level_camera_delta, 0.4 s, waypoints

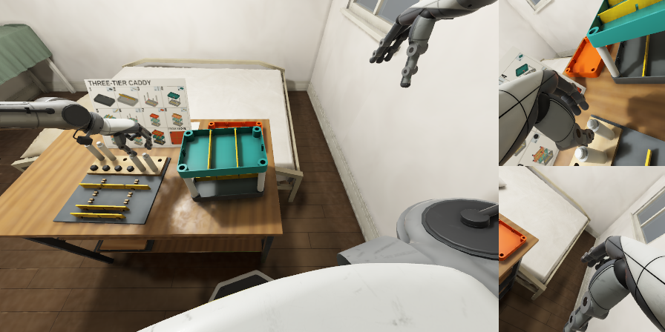R 323 183 432, 0 100 0, 1 0 100, 104, tips 9 -10 133, 25 112 135, 6 113 135, -11 113 131. L -399 474 452, 0 100 0, -67 0 -75, 34, tips 15 -26 134, 26 -76 135, 7 -76 135, -11 -43 71. Base. Head -17 52. Camera 626, 0 79 62, 100 0 0

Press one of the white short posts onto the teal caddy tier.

R500500500i500500500m500500500r500500500 L501506500500500500499t500500500i500500500r500500500 B500500500
